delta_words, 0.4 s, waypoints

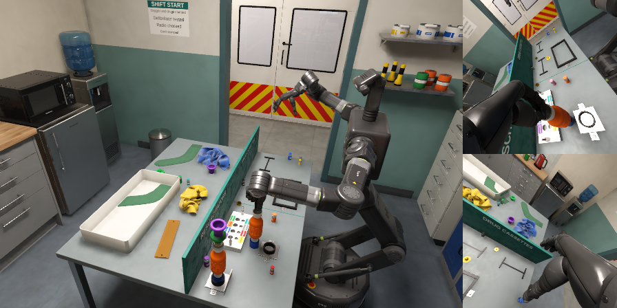R 320 618 1551, 0 100 0, -94 0 35, 96, tips 15 -12 123, 21 106 124, 4 106 125, -13 107 122, -28 104 102. L 131 786 925, 0 100 0, -4 0 -100, 0, tips 15 -41 124, 24 -51 125, 6 -52 125, -10 -40 66, -21 -39 59. Base. Camera 1009, 1 50 86, 100 -3 0

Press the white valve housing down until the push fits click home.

R right 0 tipaway 0 L down 13 near 2 cw 1t500496499i499503499m500503499r500500495l500499496 B500500500
